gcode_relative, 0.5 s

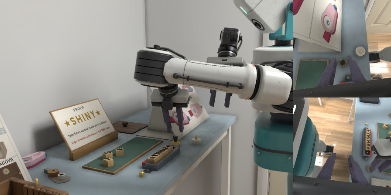R 260 -48 179, 4 50 -87, 100 -8 0, 40. L 429 -75 69, 2 -45 -89, -100 -6 1, 36. Base. Camera 66 996 391, 40 -90 -18, -91 -40 -3

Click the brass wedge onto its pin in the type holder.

T2 G91 G1 X0.4 Y-3.2 Z-2.2 A0.3 B-0.1 C0.4 S35.9
